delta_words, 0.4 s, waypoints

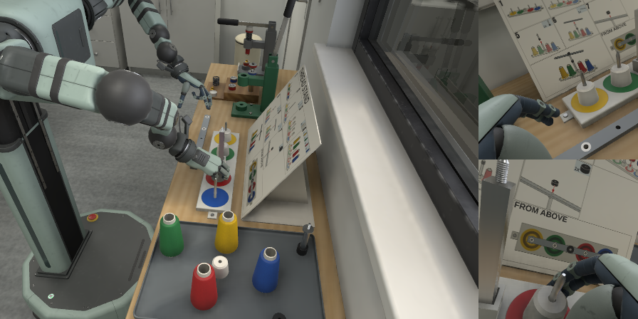R -20 632 728, 28 87 40, 88 -6 -48, 31, tips 13 18 104, 20 61 105, 5 61 106, -9 36 47. L -117 591 1019, 3 86 -50, -100 7 7, 81, tips 13 11 103, 20 -89 104, 5 -89 105, -8 -34 56. Base. Camera 1430, 4 62 78, 100 -7 0

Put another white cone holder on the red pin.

R down 1 tipaway 0 open 4t500497500i500503500m500503500r500500500 L near 1t500500500i500500500m500500500r500500500 B500500500
